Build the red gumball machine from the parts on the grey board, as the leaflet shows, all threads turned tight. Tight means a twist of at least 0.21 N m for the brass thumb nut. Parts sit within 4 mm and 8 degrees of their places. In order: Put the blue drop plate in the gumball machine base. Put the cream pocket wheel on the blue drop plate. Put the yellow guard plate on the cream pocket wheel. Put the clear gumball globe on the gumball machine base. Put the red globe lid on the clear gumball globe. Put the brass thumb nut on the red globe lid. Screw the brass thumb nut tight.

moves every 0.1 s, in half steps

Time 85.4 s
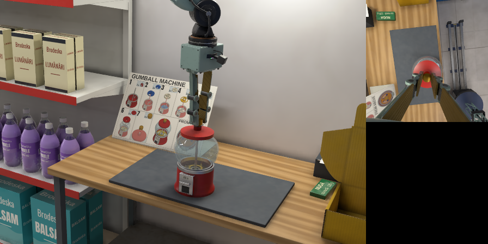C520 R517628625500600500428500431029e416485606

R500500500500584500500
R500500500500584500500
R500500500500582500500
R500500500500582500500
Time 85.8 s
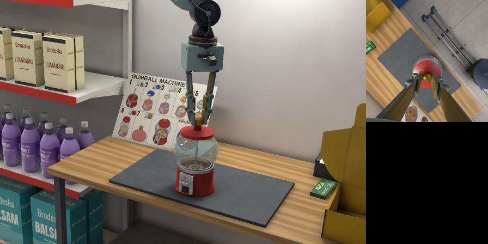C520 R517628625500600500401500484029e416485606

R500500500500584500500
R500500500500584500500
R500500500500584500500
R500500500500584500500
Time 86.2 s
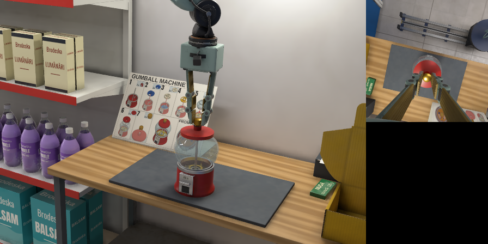C520 R517628625500600500410500544029e416485606

R500500500500584500500
R500500500500584500500
R500500500500584500500
R500500500500582500500
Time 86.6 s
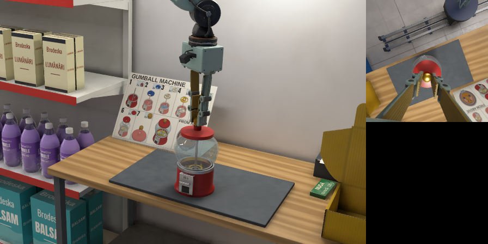C520 R517628625500600500446500584029e416485606

R500500500500582500500
R500500500500584500500
R500500500500584500500
R500500500500584500500
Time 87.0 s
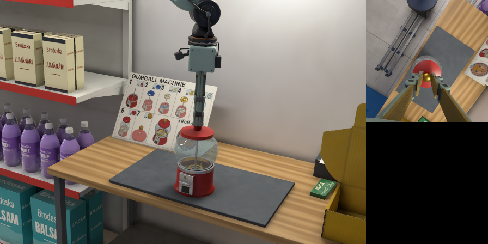C520 R517628625500600500511500599029e416485606

R500500500500584500500
R500500500500584500500
R500500500500584500500
R500500500500584500500
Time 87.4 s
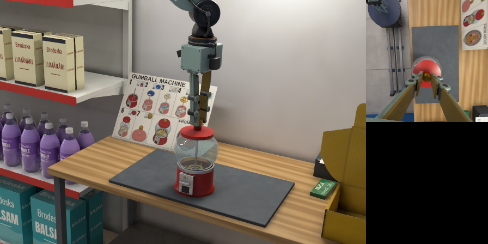C520 R517628625500600500561500579029e416485606

R500500500500584500500
R500500500500582500500
R500500500500584500500
R500500500500584500500
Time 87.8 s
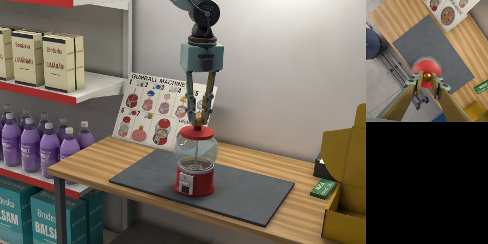C520 R517628625500600500598500522029e416485606

R500500500500584500500
R500500500500582500500
R500500500500584500500
R500500500500584500500
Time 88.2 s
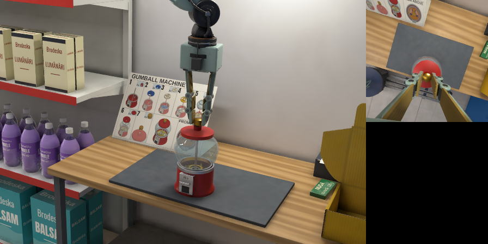C520 R517628625500600500593500462029e416485606

R500500500500584500500
R500500500500584500500
R500500500500582500500
R500500500500570500500
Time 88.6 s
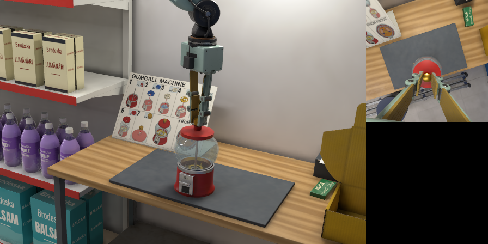C520 R517628625500600500555500416029e416485606

R500500500500552500500
R500500500500530500500
hold
hold
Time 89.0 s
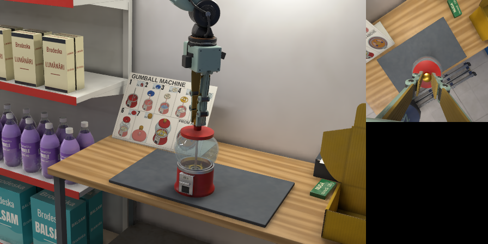C520 R517628625500600500538500408029e416485606

R500500500500500500510
R500500500500500500507
hold
hold
hold
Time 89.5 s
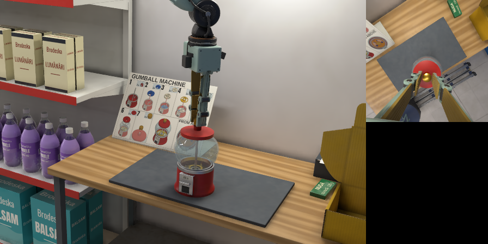C520 R517628625500600500538500408036e416485606

R500500500500478500500
R500500500500446500500
R500500500500422500500
R500500500500416500500
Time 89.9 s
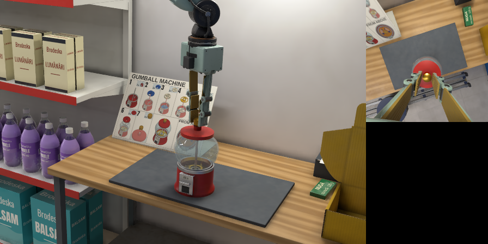C520 R517628625500600500566500425036e416485606

R500500500500416500500
R500500500500416500500
R500500500501416502500
R500500500501416502500
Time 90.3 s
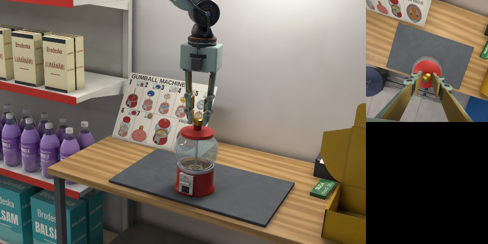C520 R517628625500600500597500477036e416485606

R502502499500416500500
R500502500500416500500
R500500500500416500500
R500500500500418500500
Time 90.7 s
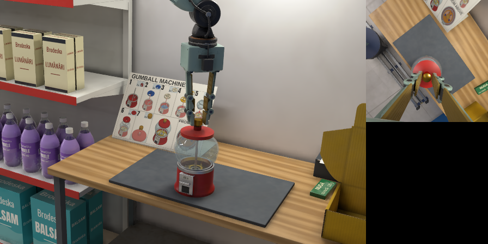C520 R517628625500600500593500538036e416485606

R500500500500418500500
R500500500500416500500
R500500500500416500500
R500500500500416500500
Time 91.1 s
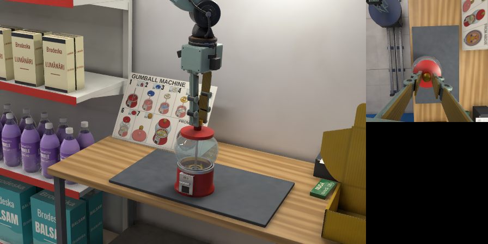C520 R517628625500600500554500584036e416485606

R500500500500416500500
R500500500500416500500
R500500500500416500500
R500500500500418500500
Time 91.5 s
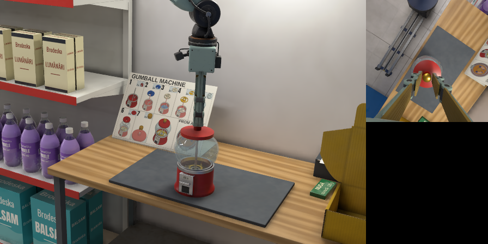C520 R517628625500600500496500600036e416485606

R500500500500416500500
R500500500500416500500
R500500500500416500500
R500502500500418500500
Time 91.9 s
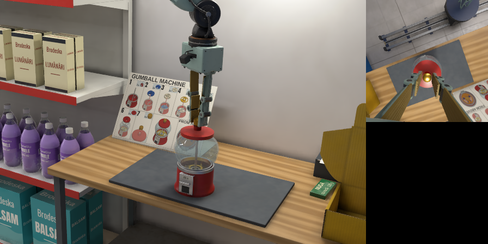C520 R517628625500600500439500579036e416485606

R500500500500418500500
R500500500500416500500
R500500500500416500500
R500500500500416500500
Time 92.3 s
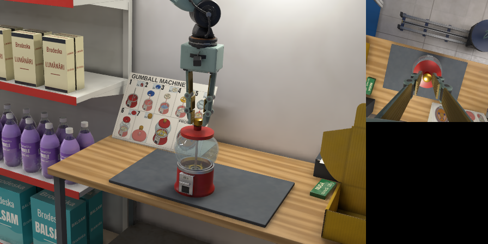C520 R517628625500600500404500529036e416485606

R500500500500416500500
R500500500500416500500
R500500500500416500500
R500500500500418500500
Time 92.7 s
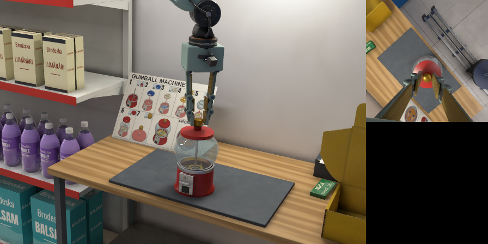C520 R517628625500600500405500469036e416485606

R498500501500418500500
R500500500500416500500
R500500500500416500500
R500500500500416500500
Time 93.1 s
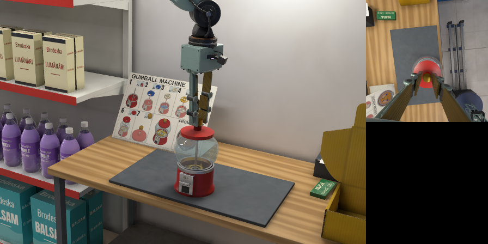C520 R517628625500600500440500420036e416485606

R500500500500416500500
R500500500500424500500
R500500500500442500500
R500500500500462500500
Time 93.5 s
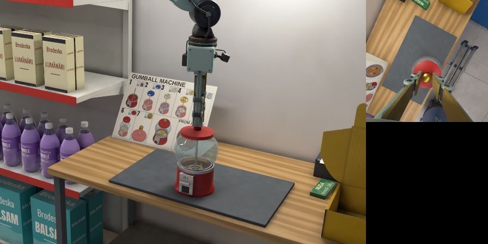C520 R517628625500600500490500400036e416485606

R500500500500482500500
hold
hold
R499500498502502499464
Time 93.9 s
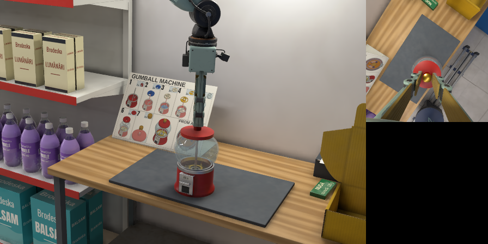C520 R517628625500600500498500400036e416485606

hold
R500498500500500500500
hold
hold
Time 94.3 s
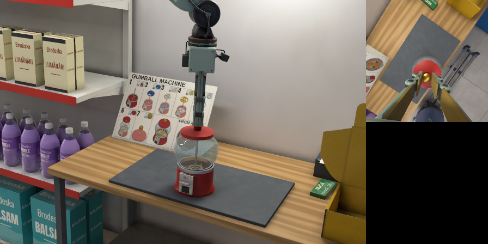C520 R517628625500600500498500400029e416485606

hold
R502498499500510500500
R502498499500542500500
R502498499500570500500
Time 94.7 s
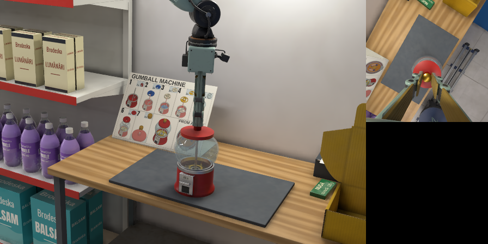C520 R517628625500600500486500401029e416485606

R500498500499584498500
R500498500499586498500
R502498499500584500500
R502498499501582502500
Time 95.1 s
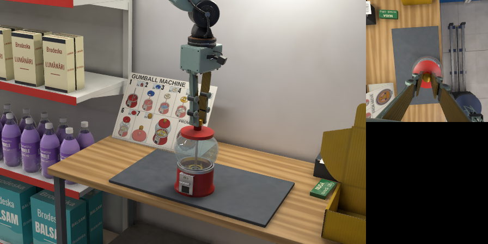C520 R517629625500600500432500427029e416485606

R502498499500584500500
R500498500500584500500
R500498500500584500500
R499498498500584500500
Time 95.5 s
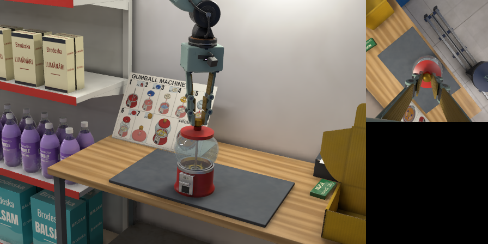C520 R517629625500600500402500480029e416485606

R499498498500584500500
R499498498500584500500
R499498498500584500500
R500498500498584501500
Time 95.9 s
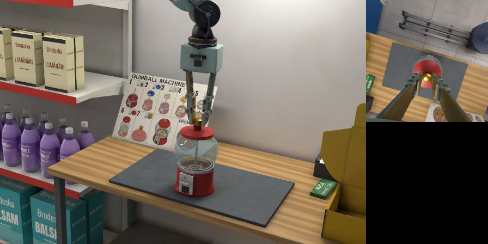C520 R517629625500600500408500540029e416485606

R499500498498584501500
R499500498500584500500
R499500498500582500500
R499500498500582500500
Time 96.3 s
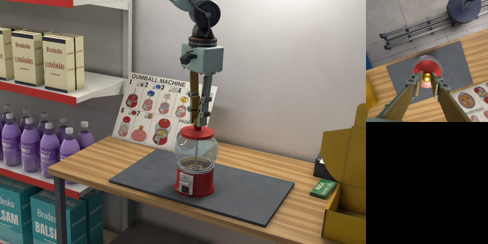C520 R517629625500600500448500585029e417485606

R500500500500584500500
R499500498500584500500
R500500500500584500500
R500500500500584500500
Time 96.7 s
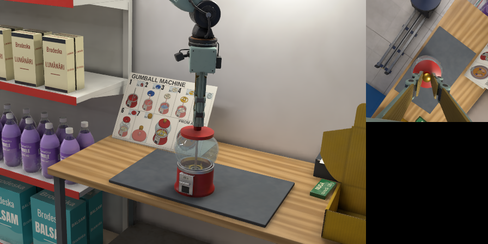C520 R517629625500600500506500600029e417485606

R500500500500584500500
R500500500500584500500
R500500500500584500500
R500500500500584500500
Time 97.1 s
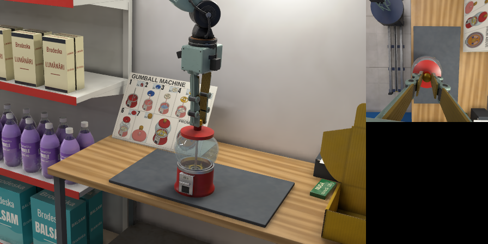C520 R517629625500600500563500577029e417485606

R500500500500582500500
R500500500500584500500
R500500500500584500500
R500500500500584500500
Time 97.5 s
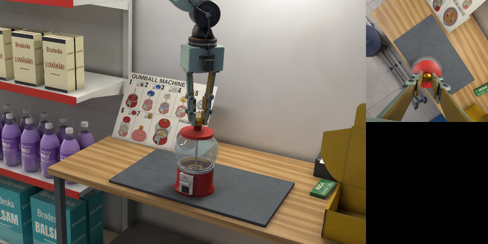C520 R517629625500600500596500527029e416485606

R500500500500584500500
R500500500500584500500
R500500500500584500500
R500500500500582500500
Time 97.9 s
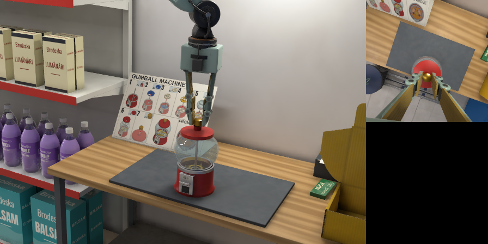C520 R517629625500600500594500467029e416485606

R500500500500584500500
R500500500500584500500
R500500500500582500500
R500500500500566500500
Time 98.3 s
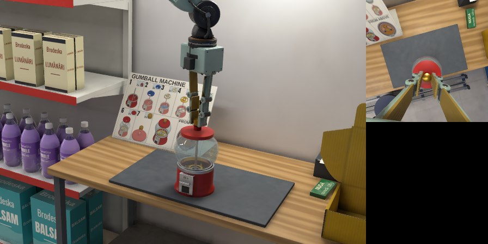C520 R517629625500600500558500419029e416485606

R500500500500546500500
R500500500500524500500
R500500500500510500500
hold
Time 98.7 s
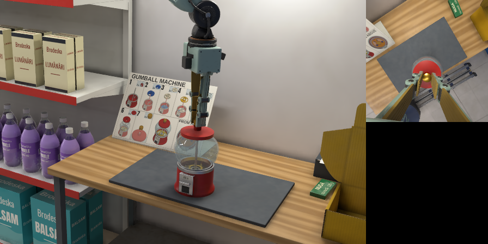C520 R517629625500600500539500408029e416485606

hold
R502500499500500500510
R502500499500500500507
hold
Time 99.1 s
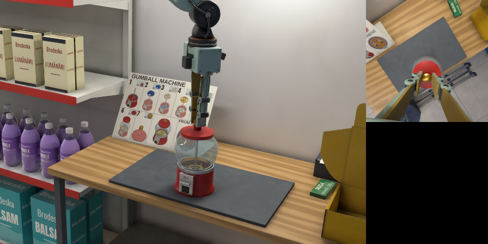C520 R517629625500600500538500408038e416485606

hold
R498500501500486500500
R498500501500456500500
R500500500500430500500
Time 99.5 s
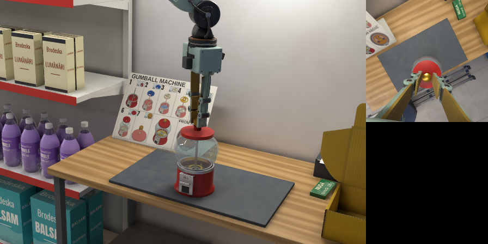C520 R517629625500600500551500414036e416485606

R500500500500418500500
R500500500500416500500
R500500500500416500500
R500500500500418500500
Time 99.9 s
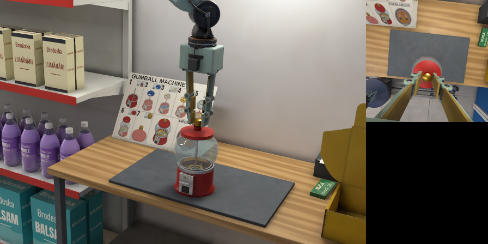C520 R517629625500600500591500458036e416485606

R500502500500418500500
R500502500500418500500
R500500500500418500500
R500500500500416500500
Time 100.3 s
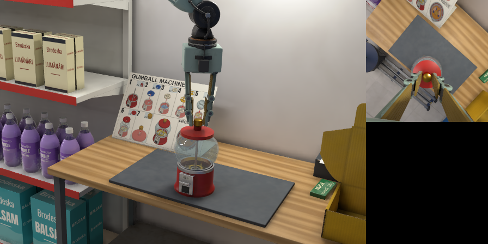C520 R517629625500600500599500517036e416485606

R500500500500418500500
R500500500500418500500
R500500500500418500500
R500500500500418500500
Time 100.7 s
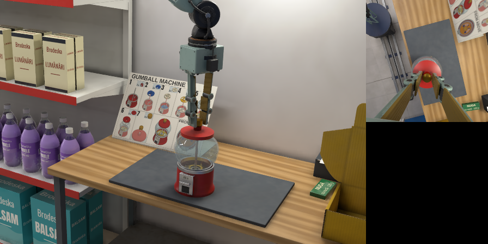C520 R517629625500600500571500570036e416485606

R500500500500418500500
R500500500500418500500
R500500500500418500500
R500500500500420500500
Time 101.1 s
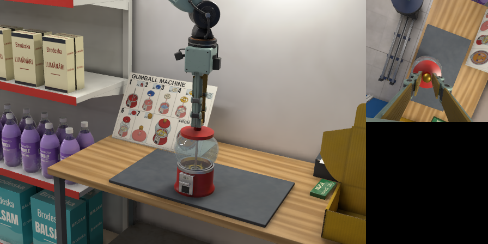C520 R517629625500600500519500598036e416485606

R500500500500434500500
R500500500500456500500
R500500500500478500500
hold
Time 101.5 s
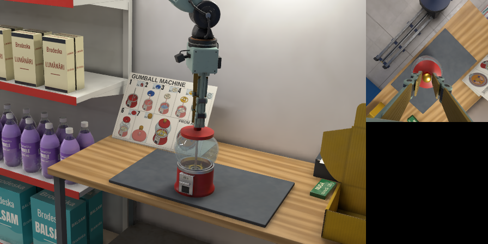C520 R517629625500600500483500599036e417485606

R500500500
R500500500500500500464
hold
hold
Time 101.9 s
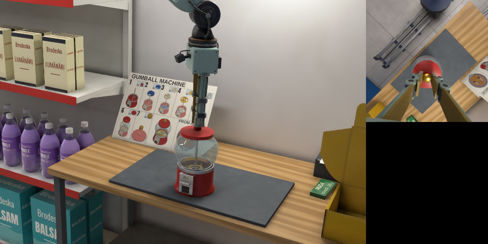C520 R517629625500600500483500599029e417485606

hold
R500500500500504500500
R500500500500532500500
R500500500500564500500
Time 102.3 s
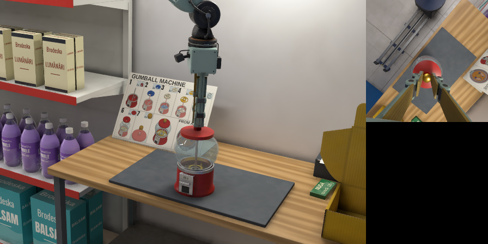C520 R517629625500600500498500600029e417485606

R500500500500582500500
R500500500498584501500
R500500500500584500500
R500500500500584500500
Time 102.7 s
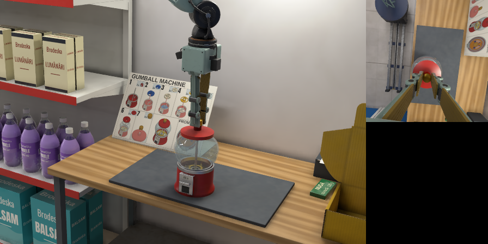C520 R517629625500600500556500583029e416485606

R500500500500584500500
R500502500500584500500
R500502500500584500500
R500502500500584500500
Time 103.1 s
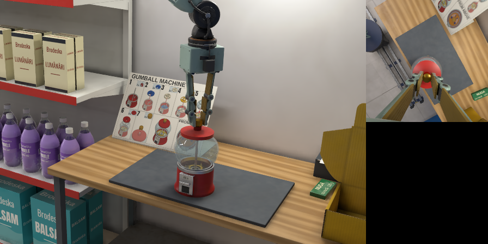C520 R517629625500600500594500535029e416485606

R500502500500584500500
R500502500500584500500
R500502500500584500500
R500502500500584500500
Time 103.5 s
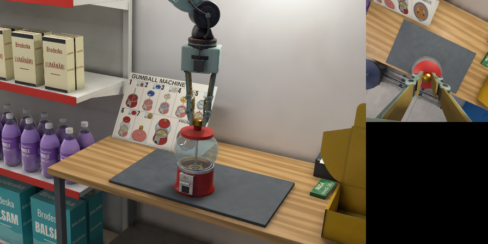C520 R517629625500600500597500474029e416485606

R499502498500580500500
R499502498500578500500
R500502500500572500500
R500502500500566500500
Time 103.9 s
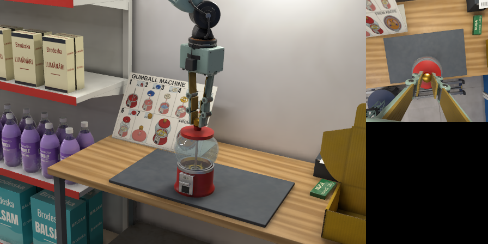C520 R517629625500600500571500429029e417486606

R500502500500558500500
R500502500500552500500
R500502500500542500500
R500502500500532500500
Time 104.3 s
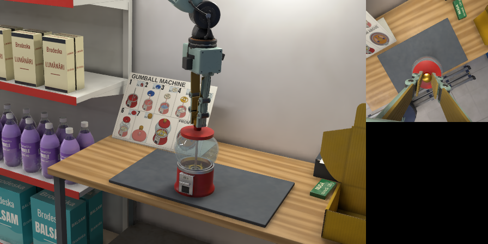C520 R517629625500600500543500410029e417486606

R500502500500518500500
hold
hold
R500500500500500500510
R500500500500500500507
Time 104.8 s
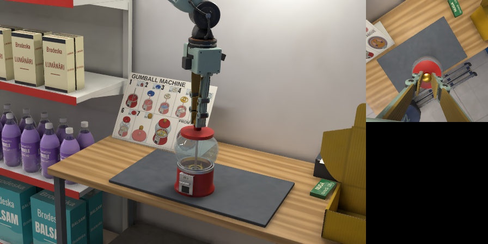C520 R517629625500600500538500408029e417486606

hold
hold
R500500500500492500500
R500500500500464500500
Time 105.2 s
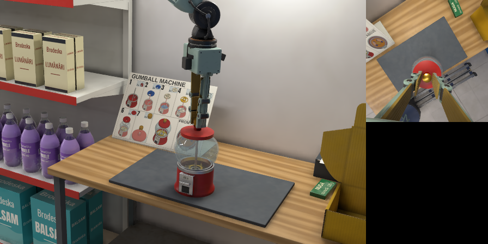C520 R517629625500600500540500408036e417486606

R500500500500438500500
R500500500500424500500
R500500500500420500500
R500500500500420500500
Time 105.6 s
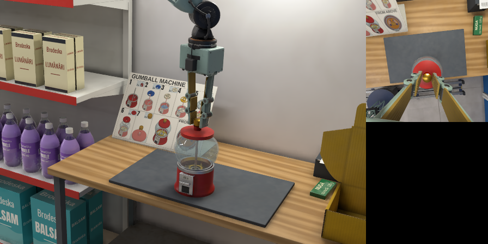C520 R517629625500600500580500439036e417486606

R502500499500420500500
R500500500500420500500
R500502500500422500500
R500502500500422500500
